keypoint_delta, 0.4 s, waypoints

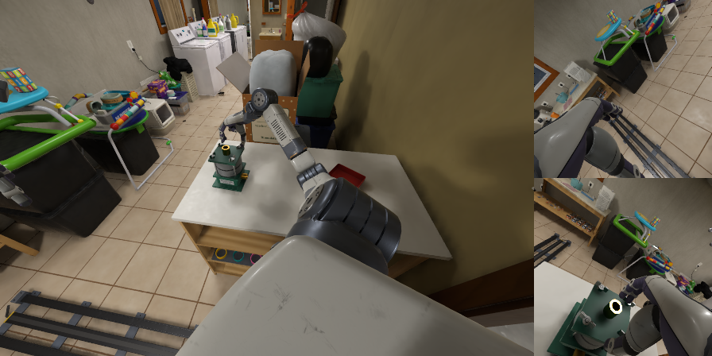R -141 419 623, -16 99 0, -94 -16 30, 67, tips 15 4 125, 24 87 125, 6 86 125, -10 40 66, -22 39 60. L -487 255 225, 0 100 0, 85 0 -52, 96, tips 15 12 123, 21 -106 124, 4 -106 125, -13 -107 122, -28 -104 102. Base. Head -58 46. Camera 661, 0 72 70, 100 0 0

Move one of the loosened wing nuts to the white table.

R474511463513490505566517495t499516499i500487500m500487500r500500500l500500500 L500500500 B500500500
